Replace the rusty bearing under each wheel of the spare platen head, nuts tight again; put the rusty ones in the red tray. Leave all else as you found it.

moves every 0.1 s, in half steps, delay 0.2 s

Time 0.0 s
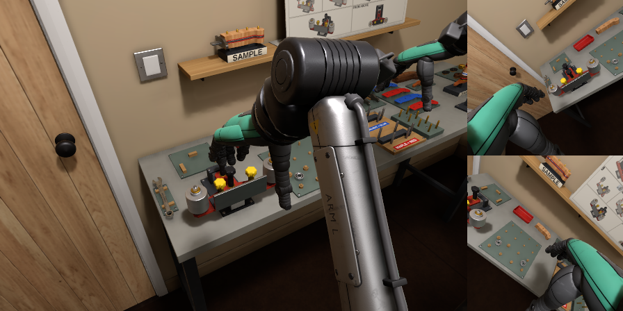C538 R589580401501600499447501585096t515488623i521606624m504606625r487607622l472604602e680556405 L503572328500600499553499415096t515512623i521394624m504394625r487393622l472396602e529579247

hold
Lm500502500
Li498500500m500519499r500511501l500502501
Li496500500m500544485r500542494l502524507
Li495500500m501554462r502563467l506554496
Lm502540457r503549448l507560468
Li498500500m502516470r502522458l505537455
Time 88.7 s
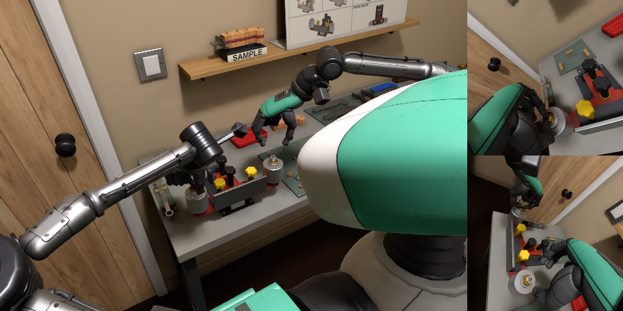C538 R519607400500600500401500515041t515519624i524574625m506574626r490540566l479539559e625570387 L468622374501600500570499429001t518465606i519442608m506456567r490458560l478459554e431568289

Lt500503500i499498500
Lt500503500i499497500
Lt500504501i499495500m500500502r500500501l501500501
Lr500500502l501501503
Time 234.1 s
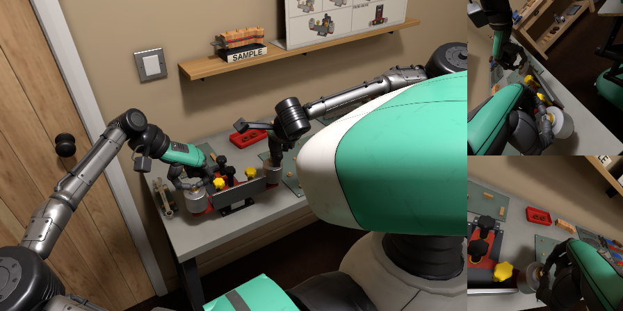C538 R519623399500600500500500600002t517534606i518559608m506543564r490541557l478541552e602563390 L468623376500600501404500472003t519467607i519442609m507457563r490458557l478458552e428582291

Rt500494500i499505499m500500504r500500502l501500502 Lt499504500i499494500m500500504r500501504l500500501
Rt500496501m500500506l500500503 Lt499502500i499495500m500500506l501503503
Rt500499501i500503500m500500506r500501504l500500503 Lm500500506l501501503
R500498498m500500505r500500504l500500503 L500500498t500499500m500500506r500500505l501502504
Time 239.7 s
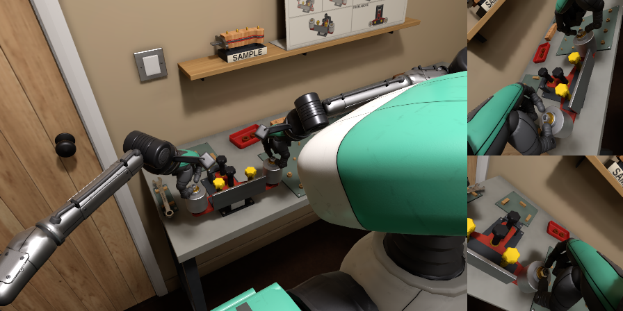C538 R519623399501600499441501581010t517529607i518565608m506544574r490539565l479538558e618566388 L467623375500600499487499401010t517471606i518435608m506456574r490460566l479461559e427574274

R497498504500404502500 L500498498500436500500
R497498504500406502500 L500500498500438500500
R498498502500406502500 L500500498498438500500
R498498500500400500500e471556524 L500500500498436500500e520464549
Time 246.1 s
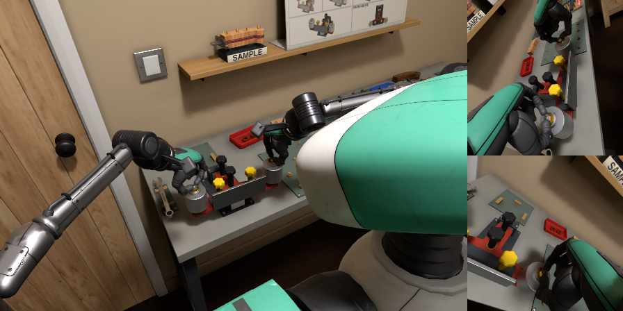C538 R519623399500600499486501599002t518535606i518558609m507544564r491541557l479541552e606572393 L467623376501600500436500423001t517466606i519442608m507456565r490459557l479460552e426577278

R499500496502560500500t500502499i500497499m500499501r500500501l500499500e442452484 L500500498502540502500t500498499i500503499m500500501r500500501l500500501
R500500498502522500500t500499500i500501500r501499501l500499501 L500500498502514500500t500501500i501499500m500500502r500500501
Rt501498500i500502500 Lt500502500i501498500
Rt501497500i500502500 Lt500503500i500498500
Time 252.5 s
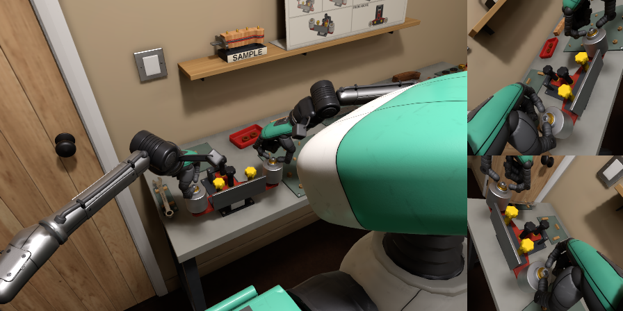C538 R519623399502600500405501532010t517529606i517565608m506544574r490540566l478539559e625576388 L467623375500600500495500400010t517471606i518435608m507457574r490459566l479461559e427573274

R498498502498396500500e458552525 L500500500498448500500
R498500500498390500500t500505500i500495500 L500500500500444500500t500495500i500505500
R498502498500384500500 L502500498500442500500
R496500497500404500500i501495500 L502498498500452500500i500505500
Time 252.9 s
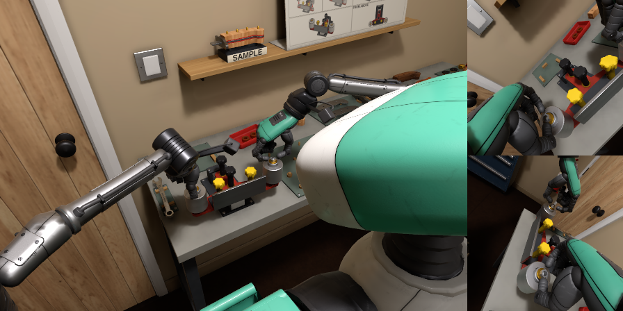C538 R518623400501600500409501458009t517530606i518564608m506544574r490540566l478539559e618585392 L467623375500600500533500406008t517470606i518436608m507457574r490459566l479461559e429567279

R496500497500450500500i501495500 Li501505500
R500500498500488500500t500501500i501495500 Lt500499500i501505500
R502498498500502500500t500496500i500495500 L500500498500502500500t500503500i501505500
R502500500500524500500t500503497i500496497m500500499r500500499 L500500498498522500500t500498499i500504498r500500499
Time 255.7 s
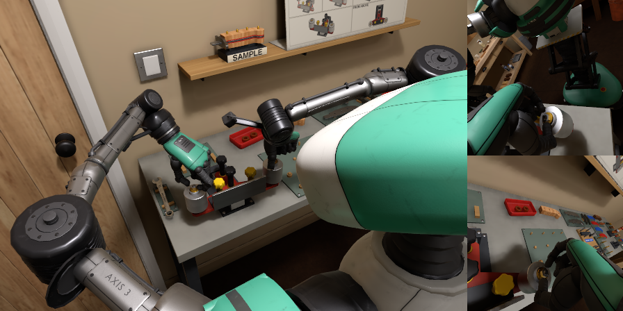C538 R519623399501600500530500595010t517529606i518566608m507543568r491540560l479540554e594564391 L468623376500600500410500544010t518471606i517435608m507457570r490459562l479460556e436579309

R502500502500412500500i500499500m500500503r500500502 L498500500500412500500r500500502l500500502
R502498500500394500500r500500502l500500502e605526496 L496498499500392500500e462494406
R502498500500390500500m500500501 L498496498500388498500
R500498500500390500500r500500502l500500501 L498498498500390498500r500500501l500500501
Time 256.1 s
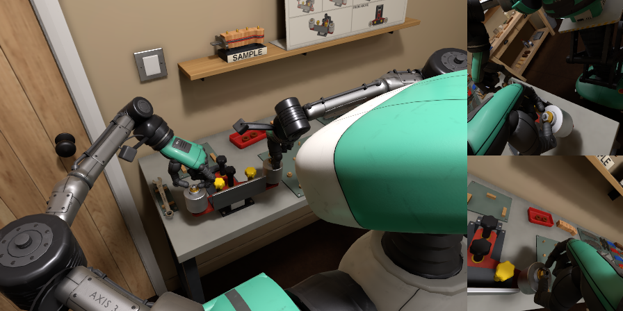C538 R519623399501600500487500599010t517529607i518565608m507543573r491540564l479539558e603566391 L468624376499600499400499502010t518471606i518435607m506457574r490460565l478461558e432580301

R500498502500390500500l500500501e577536484 L498500498500392498500e485486413
R500498502500396500500r500501501 L498500498502396498500
R498498502500402502500 L500498498502402500500
R498500502500406502500 L500498498500406500500e504472468
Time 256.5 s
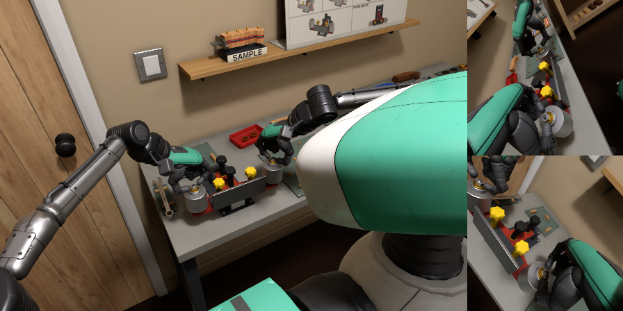C538 R519623399502600500415502552010t517529607i517565608m507543574r491540566l479539559e624574388 L467624376500600499437499423010t518471606i518435607m506457574r490460566l478461560e427576278

R497498504500408502500 L500498498500408498500
R497498504500406502500e476538517 L500498498500406498500
R496500499500404500500 L500500498500402500500
R496500499500400500500 L500500500500398500500
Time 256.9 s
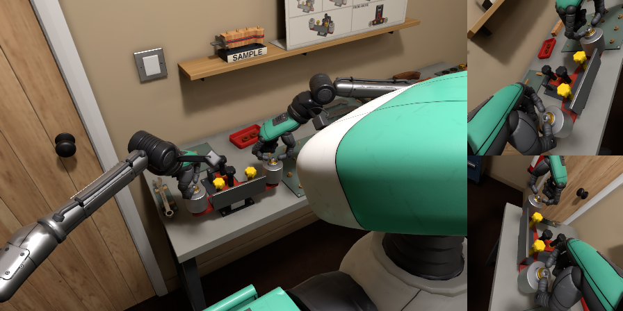C538 R518623400501600500400501495010t517529607i517565608m507543574r491540566l479539559e625579389 L467623375500600500491500400010t518471606i518435607m506457574r490460566l478461560e427572274

R498500500500394500500 L500500500498394500500e531448573
R498500498500392500500t500504500i500496500 L500498498498392500500t500496500i501503500
R498500498500390498500t500505500i501495500e397504514 L502498498498390502500t500495500i501504500e550452595
R498500498500404498500i501495500 L504500499498402502500i500504500
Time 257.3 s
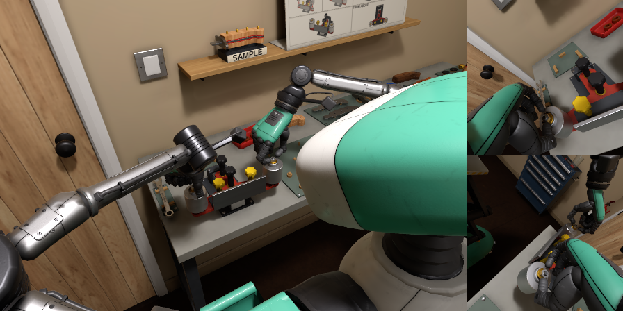C538 R518623399500600500439500421009t517530607i518564608m507543574r491540566l479539559e607586395 L467623375501600500569500428009t518470606i518436607m506457574r490460566l478461560e433561288

R498500498500446498500i501495500 L502500498498444502500i500504500
Rt500501500i500495500 Lt500502500i500504500
Rt500496500i500497500 L500498498498500500500t500504500i501505500
R500500500502518500500t501501498i501497498 L500500498498514500500i501505500
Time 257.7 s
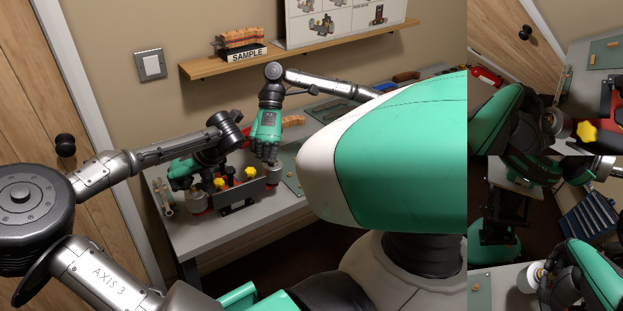C538 R517623399500600499479499402002t517534607i519559608m507543574r491540566l479539559e595587396 L467623375500600500594500465003t518467606i518440608m506457574r490460566l478461560e440557299

R502500502502560500500m500500498r499500498l500501499e559496498 L500500500500540500500t500499500i500501500e482506465
R503500504500598500500t500504499i500496498l500501498 L502502500500564500500t500495499i500503498m500500499r500499499l501500499
R506500503500614502500t500504499i500495498m500500497r500500497e605490484 L502500500500574500500i500502498m500500498r500499498l501499498
R506500501500614502500i501494497l500500498 L502500500500574500500t500496498i500504498r500500498
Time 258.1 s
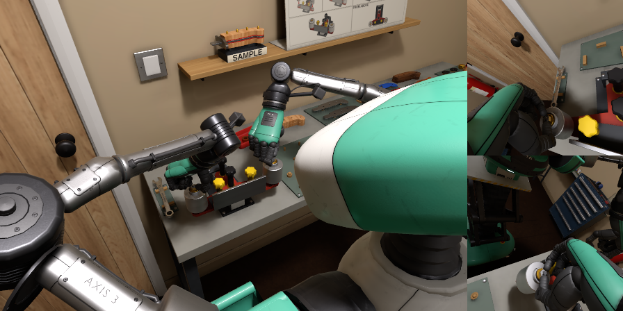C538 R517623399501600500443501418002t518534605i519558608m507543572r490540564l478539558e605586395 L467623375500600500581500442003t518468606i519443608m506457574r490460566l479461559e436559293

R506500501500612502500i501493496m500501498r500501498 L500500500502574500500t501496498i501505498m500500498r499500498l500499498
R504502501500610502500t501505498m500501498r500501498l501500498 L500500500502572500500t500495498m500500498r499500498l500500498e479532447
R504502499500606502500i502492496 L500500500500568500500i501506497m500500498r500499498
R506502497500602502500t501506497i502491495m500500498r500500498l500501499e528468484 L500500500500566500500t500494497i501507496m500500498r500499498
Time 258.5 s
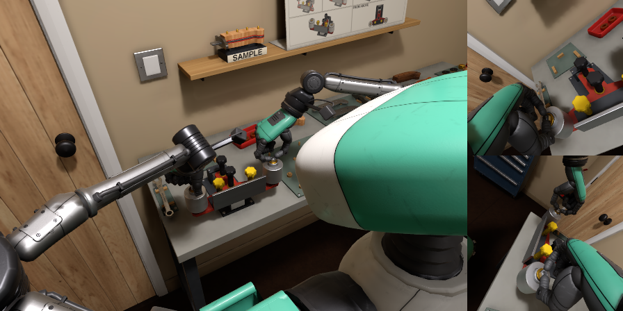C538 R518623400502600500401502486002t517534606i518558608m507544570r490541562l479540556e622582391 L467623375500600500539500408002t518466606i519442608m506457571r490460563l479460557e430566281

R504502497500600502500l500501499 L500500502502566498500t501494497i501508496m500500498r500499498l500500499
R505502495500600502500t501507497i502490494 L500500500502566498500t502493497i502509496l500499499
R503502494500604500500i502489494m500500499l500500499 L500500500500568500500t502492496m500499498l500499499
R503502494500610500500t501508496r500501499e429462515 L500502500500572502500t501491496i502510495r500500499l500500499
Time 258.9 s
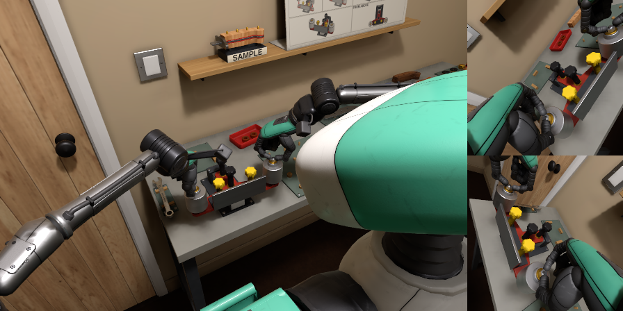C538 R519623400501600499413501549002t518535606i519558608m507544568r490541560l479540555e625578389 L467623375500600500497500400002t517466606i518442608m506457569r490459561l479460556e428570275

R501502494502590500500t500504498i500494497r500500499 L500500500502558500500t500496498i500505498
R499502494502546500500t499500500i499500500m500500501r500500501 L500500500502530500500t500500499i499500500m500501501r500500501l500500501e499502504
R499502496502514500500t500499500i499501500r500500501l500500501 L500502500500510500500t500501500i500499500r500500501l500500501
Rt501498500i500502500 Lt500502500i500498500
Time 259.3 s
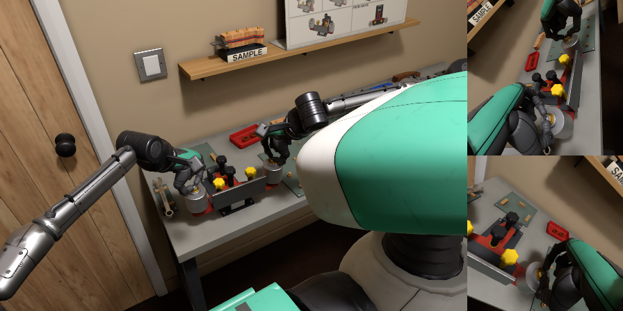C538 R519623400500600500463501593002t517534606i520558608m507544567r490541559l478540554e614571391 L467623376500600500455500411002t517466606i518443608m506456567r490459560l478460554e427575275

Rt501497500i500502500 Lt500503500i500497500
Rt500497500i500503500 Lt500503500i499497500
Rt500497500i499506499m500500502r500500502l500500501 Lt500503500i499494500m500500502r500500502l501500501
R502498500t500498501i499504500m500500504l500500502 Ll500500502
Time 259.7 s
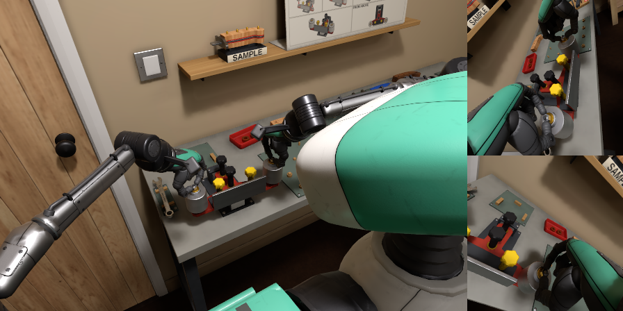C538 R519623399500600500465500594006t518531605i519561608m507544568r490542560l478540555e612571391 L467624376500600500453500412006t517469606i518440608m506457568r490459561l478460555e427574276

Ri499502500m500500505 Lm500500502r500500502l500500502
R500498500500478500500i499500500r500500502l500500502 L500498498500488500500m500500504r500500502l500500502
R498500500500438498500e552516491 L500498498500468500500
R500500502500410498500r500500502 L500498498500454500500r500500502
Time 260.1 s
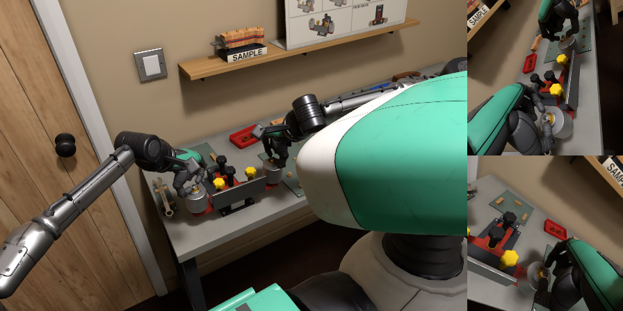C538 R519623399500600500464500593010t518530606i518565608m507544573r490541562l478540557e612571391 L467624376500600500454500411010t517471606i517435608m506457570r490459563l478460557e427574276

R502498502500400500500m499500501l501500501 L502500498500450500500m500499501r500501501l501501501
R500498502500398500500r500499501 L500500498500450500500r500501501
R498498502500400500500r500499501 L500500500498452500500
R496498501498400500500r500499501l500499501e499522504 L500498500500452500500e508476513
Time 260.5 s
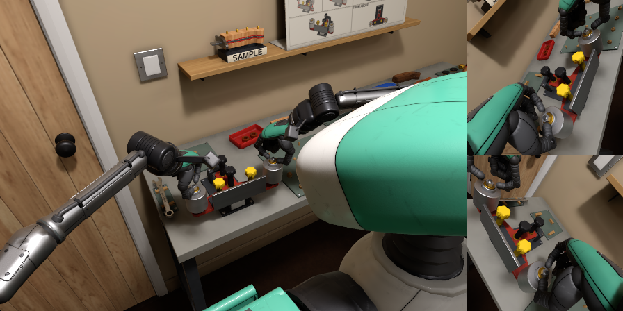C538 R519623399502600500415501552010t518529607i518565608m506544574r490541564l478540558e623576389 L467623375500600500485500401011t517471606i517434608m506457574r490459565l478461559e427572274

R496500501498400502500 L500500498500452500500
R496498501498398502500 L500500498500450500500
R498500500500398500500 L500500498498450500500
R496500499500398500500t500505500i501495500e426514522 L500498500498450500500t500495500i501506499e514472532
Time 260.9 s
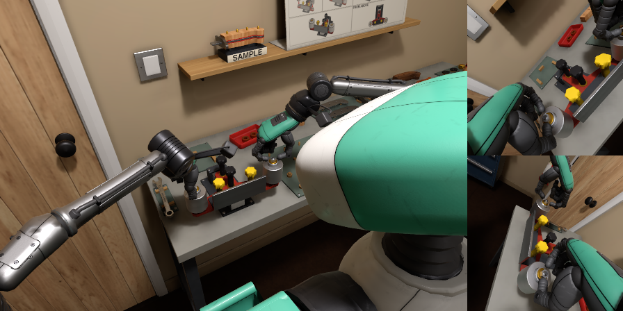C538 R518623399501600500404501472010t518529607i518565608m506544574r490540566l478539559e620583391 L467623375500600500525500403011t517471606i517434608m506456574r490460566l479461559e429567277

R496500497500398500500 L500498500500450500500
R498498498500416500500i500495500 L502498498500460500500i500505500
R500500498500456500500i500495500 L502500498500480500500i500505500
R500500498500490498500t500496500i500495500 L500500500500496500500t500499500i500505500
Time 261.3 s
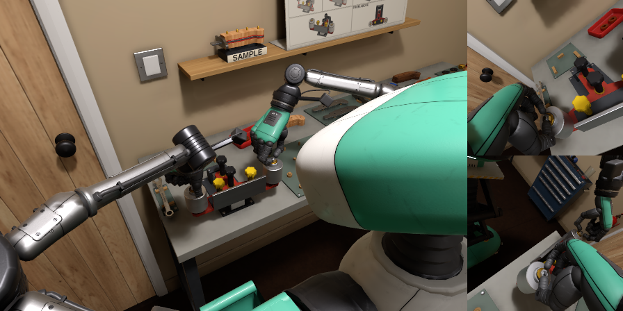C538 R517623399500600500440500420004t518533607i519561608m506544574r490540566l478539559e608585395 L467623375500600500554500416004t517467606i518439608m506456574r490460566l479461559e431563283

R500500498500504498500i501494500 L500500498500504500500i501505500
R500500500500524500500t500502498i501496497m500500499e523492497 L500500498500516500500t500499499i500502499
R502500502502562500500m500500498r500500498l501500499 L500502500500540500500t501498498i501503497m500500499r500500499l500500499
R506500503502594500500t500506498i500496497m500500497l501500498 L502502500500558500500t500496498i501505497m500500498r500500498l500500498e485524462
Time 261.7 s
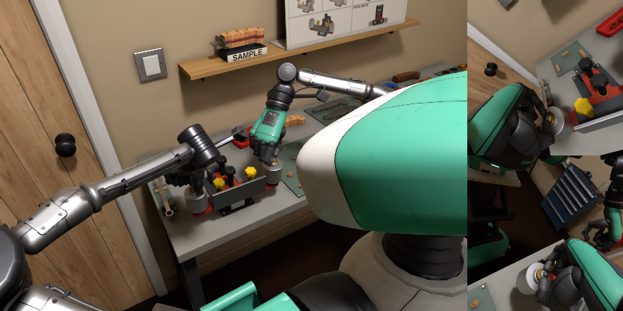C538 R517623399501600499444500417004t518531606i519556608m506544574r490540566l478539559e605585395 L467623375500600500554500416002t518467606i518443609m506456574r490460566l479461559e432563284

R506500503500604502500i501494497m500500497r500500497l500500497 L502500500500564500500t500496498m500500497r500500497
R504500501500604502500t501505498m500500497 L500500500500564500500t500495499i501506498l500499498
R504500501500604502500t501505498i501492496r500501498l500501498e558472475 L500500500500562500500t501495498i501507497m500500498r500499498
R504502499500602502500t501506497i501491495m500500498r500501498 L500500500502562500500t501494498i501508497m500500498r500499498l500499498
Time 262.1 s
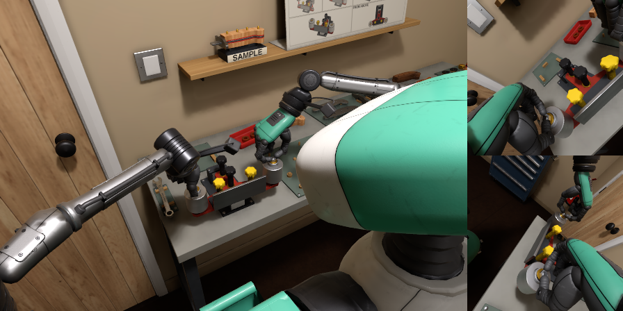C538 R518623400502600500403501474002t517534606i519558608m506544570r490540563l478539556e621583391 L467623375500600499513499401002t517466606i519442608m506456571r490460563l478461557e428568276

R504502497500598502500 L500500500502560500500e495516491
R504502497500598502500t501507497i502490494m500500498r499501498l500500499 L500502500500560500500t501493496i502509495m500500498
R503502496502602502500 L500502500500562500500
R503502494502604500500t501508496i502489493l500500499 L500502500500564498500t501491495i502510494m500500498r500500498l501500499
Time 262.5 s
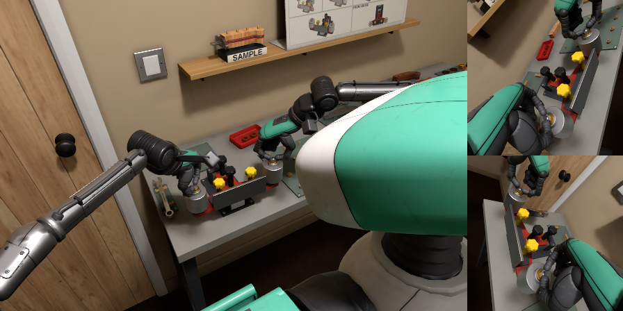C538 R518623400501600499411501545002t517534606i518558608m506544568r490541561l479540555e625576388 L467623376499600500469499405002t518466607i518443609m506456569r490459561l478460555e427572275

R503502494500606502500e432464513 L500502500500566498500
R501502494500606502500t501509496i502487493m500500499r500500499l501501499 L500500500502566500500
R501502496500606500500e400466509 L500500500502564500500t501489495i502511494m500500499r500499499l500500499e501508538
R501502496500596500500t501507497i502490495l500500499 L500500500500558500500t501492496i502508495
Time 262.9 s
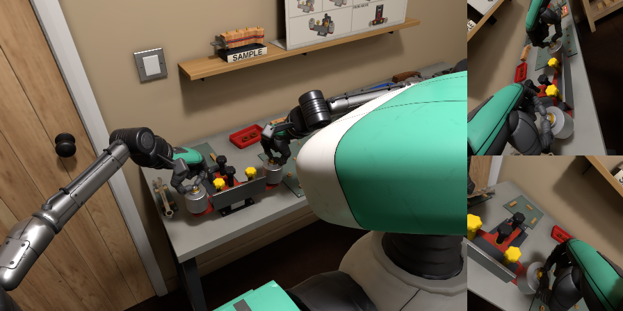C538 R519623399500600499459501591002t518534606i518558608m506544567r490542560l478540554e616571390 L468623376500600500433500426002t518466606i518443608m506456567r490459560l479460554e427576278

R499502496502560500500t500502499i500497499l500499500 L500500500500536500500t500498499i500503499r499500500
R499502496500524498500t500499500i500501500m500500501r500500501l500499501 L500502500500514500500t500501500i500499500m500500501r500501501l500500501
Ri500502500l500500501 Lt500502500i500498500
Rt501497500i500502499 Lt500503500i500497500
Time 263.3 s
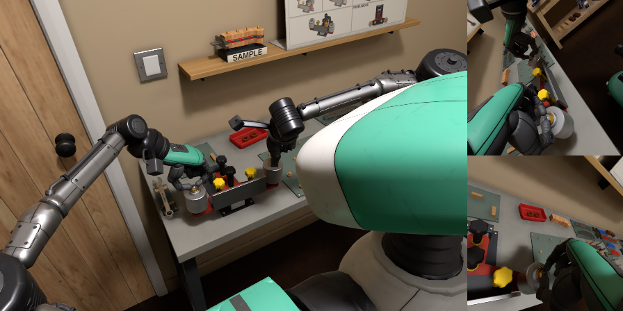C538 R519623399500600500513500599002t517534606i518558609m506544566r490542559l478540554e599566391 L468623376500600500412500452002t518466606i518443608m506456566r490459559l479460554e427577285

Rt500497500i499503500 L498500498t500503500i500497500
Rt500496500i499506499m500500501r500500501l500500501 Lt500505500i499494500m500500501r500500501l501500501
Rm500500504r500500502l501499503 Lt500502500m500500504r500500502l500500502
R502498500502490500500i500502500m500500505 L502498500500494500500m500500505r500501504
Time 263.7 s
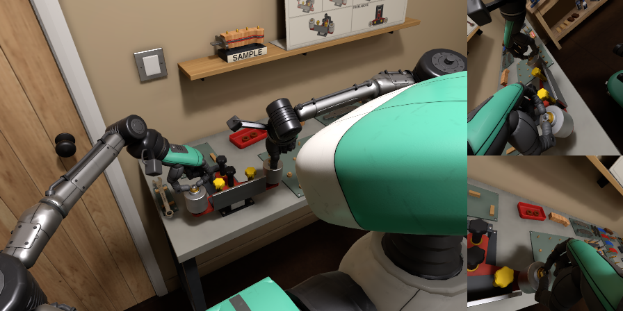C538 R519623399501600499514500599007t518531606i518562608m506544567r490542560l478541554e598566391 L467624376500600500412500452007t518470606i518439608m506456567r490459560l478460554e427577286

R502498502502450500500m500500505r500500502l501499503 L500498500500468498500m500500505r500501504l500500502
R502498502502412500500t500500501m500500502r500500502e589516496 L498498498500442498500r500500502e498490457
R502498500502392500500m500500502r500500502l500500502 L501498496500430498500r500500502l500500502
R502498500502390502500r500500502 L503498496502428498500m500500501
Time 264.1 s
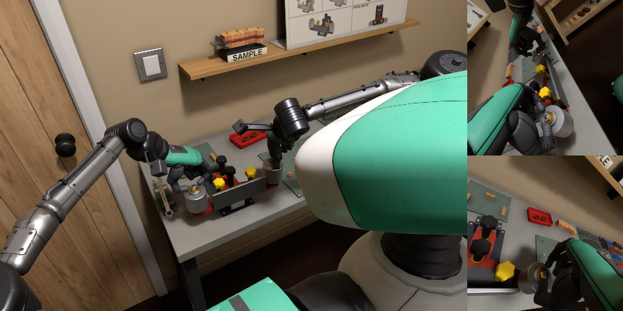C538 R519624399501600500480500598011t518529606i518565608m506544573r490541563l479539558e607568391 L467624376501600500425500434011t518471606i517435608m506456573r490460565l478460557e427576281

R500500502502392502500e583540483 L502498498502430498500
R498500502502396502500r500499501 L500498500502432498500l501501501
R498498502501402504500r500499501 L498500500502434498500
R498498502501406504500 L498500498502438498500e507476495
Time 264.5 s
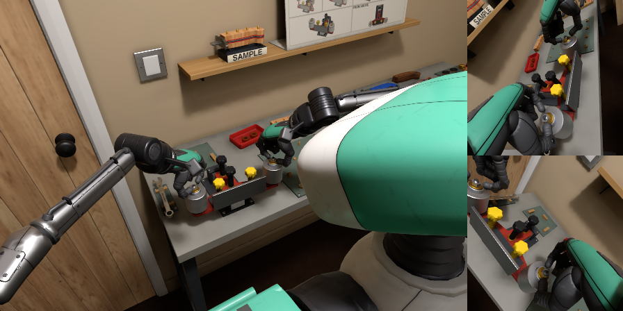C538 R519623399500600501421500562011t518529607i518565608m506544574r490541565l478539559e622574389 L467623375501600502461502408011t518471606i517435608m506456574r491460566l478460559e427574274

R497498504500406502500 L500500498502438500500
R498498502500406502500e476538517 L502498500500436500500
R496500501497402504500 L500500500500434500500
R498502502498396502500 L500500500502432500500
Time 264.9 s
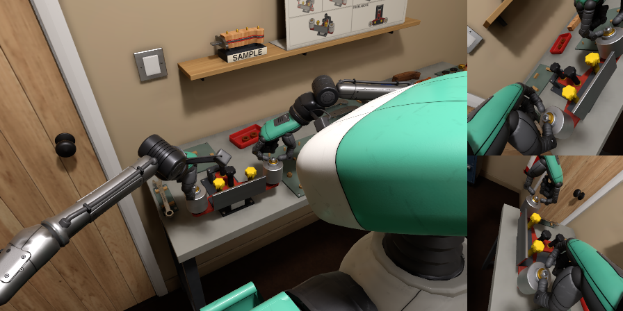C538 R518623399498600500401498488011t518529607i518565608m506544574r490540566l478539559e625582390 L467623375500600504513504401011t518471606i517435608m506456574r491460566l479461559e428569274

R498500500498392502500 L500498498502430500500
R496498497498390502500e400510523 L502498498502428500500e528458562
R497500496498388500500 L502500498500426502500
R499500496500388500500e384488507 L502500498500426502500
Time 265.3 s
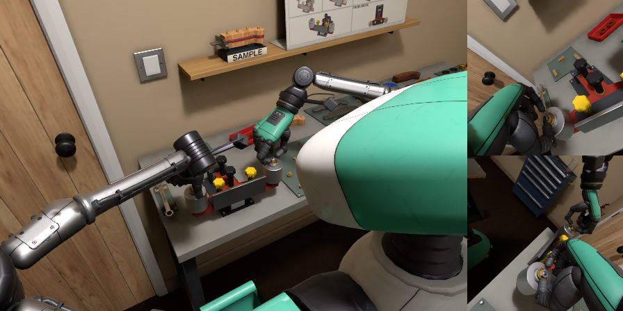C538 R518623399497600495438494421011t518529607i518565608m506544574r490540566l478539559e608588395 L467623375497600505560506420011t518471606i517435608m506456574r491460566l479461559e432562284

R500502498498402500500t500504500i500495500 L502500498500436500500t500496500i501505499
R500498500500444498500t500505500i501494500 L502500498500462500500t500495500i501506499
R500500500502480498500i501494500
Ri501494499 Li500505500
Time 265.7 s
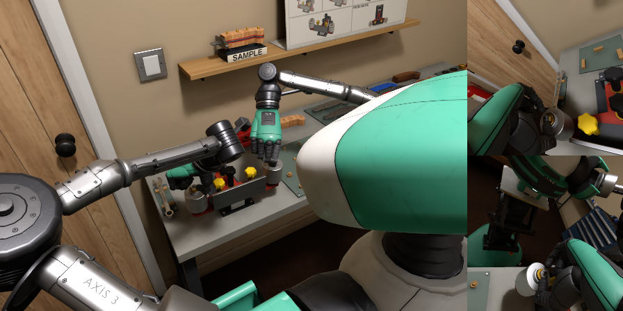C538 R517623399499600492497492400007t518531607i518563609m506544574r490540566l478539559e591587396 L467623375494600504587507452007t518469606i518437608m506456574r491460566l479461559e438557295

Rt500502500i500494500 Li500504500
R500500500500502498500t500499499i500498499 Lt500498500i501505500
R500500500t501502497i501497497m500500499r500500499l501500499 Lt500497500i500499500
Rt501504497i501495497m500500498 Lt500499499i500502499
